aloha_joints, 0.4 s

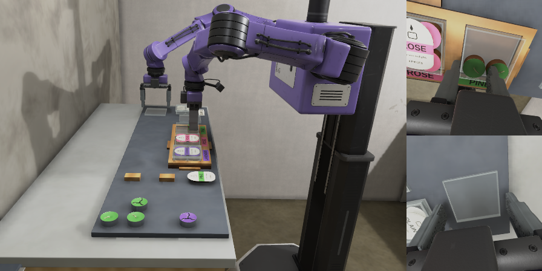R joints 114 49 43 87 -50 -75 -38, 550 -335 49, 0 0 -100, 100 -6 0, 94. L joints 102 6 68 96 -56 -81 106, 411 -61 57, 0 0 -100, -4 -100 0, 42. Torso joints 739. Base. Camera 493 1081 454, -10 -93 -36, -100 9 4
[1.784, 0.101, 1.180, 1.672, -0.981, -1.406, 1.853, 0.45, 1.987, 0.851, 0.754, 1.522, -0.874, -1.308, -0.667, 1.00, 0.739, 0.000, 0.000, 0.000]

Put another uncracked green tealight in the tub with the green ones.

[1.832, 0.253, 1.201, 1.766, -0.948, -1.459, 1.811, 0.45, 1.989, 0.849, 0.755, 1.522, -0.872, -1.311, -0.664, 1.00, 0.738, 0.000, 0.000, 0.000]
